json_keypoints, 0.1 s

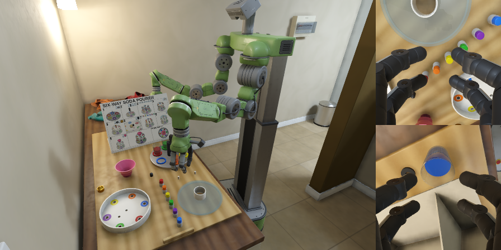R 536 -283 112, 4 19 -98, -98 19 0, 46, tips 18 -31 146, 18 31 146, -18 31 146, -18 -31 146. L 496 477 192, 0 0 -100, 55 84 0, 26, tips 19 21 146, 18 -21 146, -18 -21 146, -18 22 146. Base. Camera 608 1125 719, -18 -87 -46, -98 21 -1
{"right": {"points": [531.5, -305.6, 230.2, 568.4, -289.1, 112.5, 503.8, -276.4, 112.5], "thumb": [18.0, -30.5, 146.3], "index": [18.4, 31.3, 146.3], "middle": [-18.4, 30.5, 146.4], "ring": [-18.4, -31.2, 146.1]}, "left": {"points": [496.2, 476.7, 312.3, 508.6, 496.1, 192.3, 483.2, 457.5, 192.3], "thumb": [18.5, 21.3, 146.3], "index": [18.4, -20.9, 146.1], "middle": [-18.4, -21.1, 146.4], "ring": [-18.4, 21.5, 146.5]}, "base": [0.0, 0.0, 0.000]}

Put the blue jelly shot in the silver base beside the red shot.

{"right": {"points": [530.4, -309.0, 220.6, 567.4, -292.6, 102.9, 502.7, -279.8, 102.9], "thumb": [18.0, -30.6, 146.3], "index": [18.4, 31.4, 146.2], "middle": [-18.4, 30.7, 146.4], "ring": [-18.4, -31.4, 146.1]}, "left": {"points": [495.3, 477.3, 312.5, 507.8, 496.7, 192.5, 482.4, 458.0, 192.5], "thumb": [18.5, 21.9, 146.3], "index": [18.4, -20.7, 146.0], "middle": [-18.4, -20.9, 146.3], "ring": [-18.4, 21.8, 146.3]}, "base": [-0.1, 0.0, 0.000]}
